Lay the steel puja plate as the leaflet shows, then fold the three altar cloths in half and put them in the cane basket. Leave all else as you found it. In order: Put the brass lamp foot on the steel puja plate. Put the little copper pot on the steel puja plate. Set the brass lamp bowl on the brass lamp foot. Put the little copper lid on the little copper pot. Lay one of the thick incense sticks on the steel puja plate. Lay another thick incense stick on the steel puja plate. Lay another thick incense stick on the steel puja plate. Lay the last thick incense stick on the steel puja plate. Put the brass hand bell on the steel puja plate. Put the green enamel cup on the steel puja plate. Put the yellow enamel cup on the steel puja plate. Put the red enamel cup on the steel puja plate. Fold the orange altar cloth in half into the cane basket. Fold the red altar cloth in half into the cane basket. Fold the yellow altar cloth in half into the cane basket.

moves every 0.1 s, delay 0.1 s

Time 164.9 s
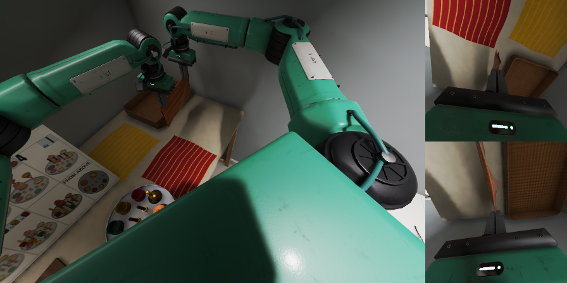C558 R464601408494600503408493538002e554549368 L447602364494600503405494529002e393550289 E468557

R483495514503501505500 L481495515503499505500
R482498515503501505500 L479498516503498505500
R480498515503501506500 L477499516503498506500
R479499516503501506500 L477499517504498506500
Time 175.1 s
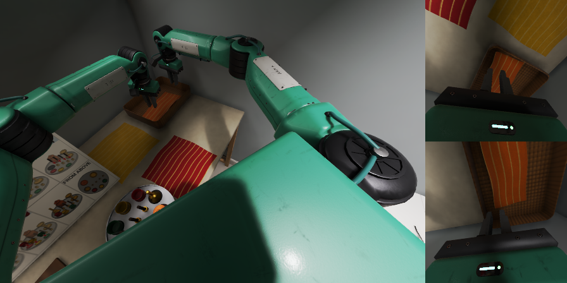C558 R447620421495600503410494543017e527560365 L427622378495600502401495515017e396560290 E468557

R500499497500500500503 L500499497500500500503
R499498492 L499499492500501500500
R498498485500501499505 L497499485
R497498476 L496498477500502499500e481507488
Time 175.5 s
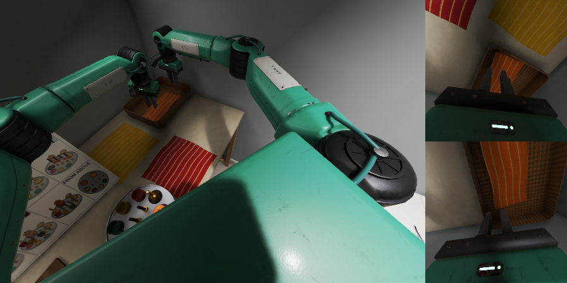C558 R447620418496600502410495544022e528559365 L427622375495600502401495516020e393560288 E468557

R496499468499500499505 L495499470499503499507e476507483
R497499462499501499500 L496500463499503498500e473504481
R498500459499501499505 L497499460499504498505
R500499457499501499500 L499498459499504499500
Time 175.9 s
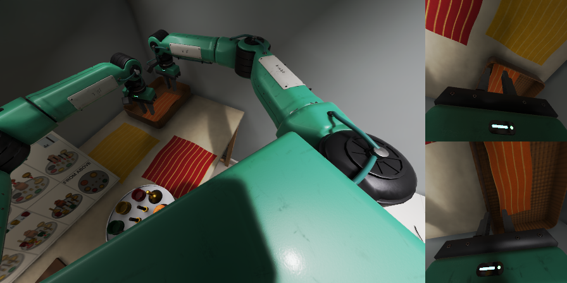C558 R446621403497600502411496545032e534559367 L425622361497600502402497521032e381561279 E468557

R502500458499501498505e509498501 L501499459499504499505
R504500459e508497501 L503500460499504498500
R505500460499501499504 L504500461499504498504
R506501460499501499500 L506500462499504499500
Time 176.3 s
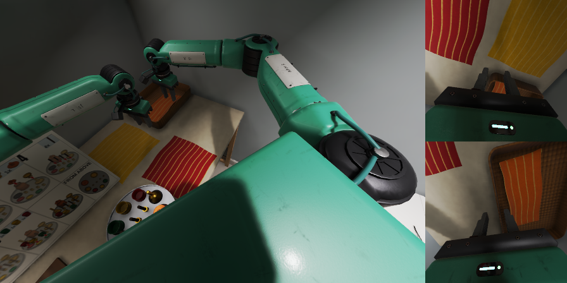C558 R447623388499600501411498546041e540559368 L426623346499600501404499526041e371562270 E468557

R508502461499501499500 L508501463499504499500
R510502461499501499500 L510501463499503499500
R513503461499501499505 L513502462499503500505
R516504461500501500500 L515504462499504500500
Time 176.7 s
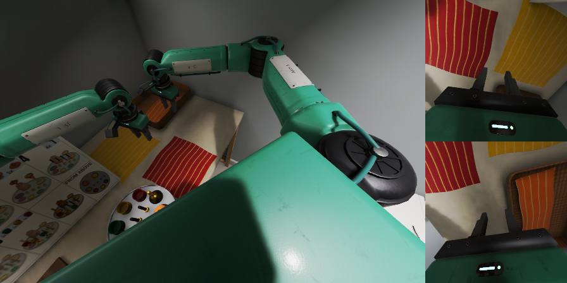C558 R451624369500600500412500548046e545560368 L431624328500600501405500532046e365563263 E468557

R518505460500501500500 L517505463499504500500
R520506461e514501501 L519506463500504500500
R521507463499501500504 L521507465500504500504
R522507467 L520509468499503500500
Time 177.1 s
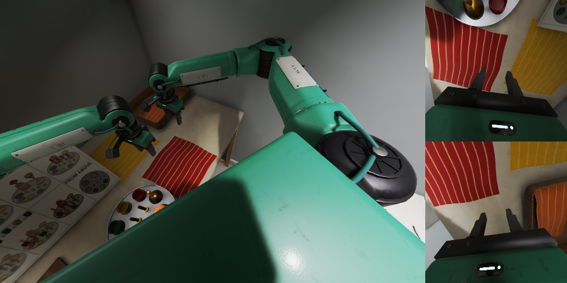C558 R460625353500600500413500549050e551559369 L439625312500600500407500538050e363564260 E468557

R522508470500501500500 L521510471499503500500
R525515471500501500500 L524515472500503500500
R527519472500501500500 L526520473500503500500
R523524478 L522526479500503499500
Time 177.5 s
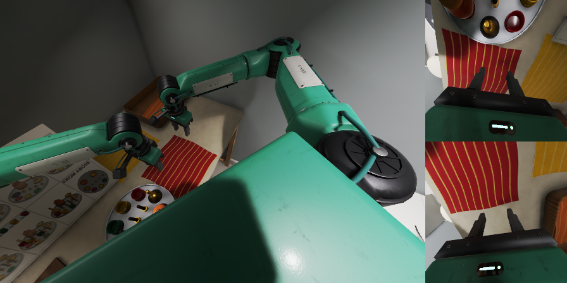C557 R469630342500600501413499550050e559563368 L447630302500600500409499541050e365570262 E468557

R517528485499501499500 L515530485
R508529492 L507530492500501500500
R502526497500501500500 L502526497
R500519499 L501519499
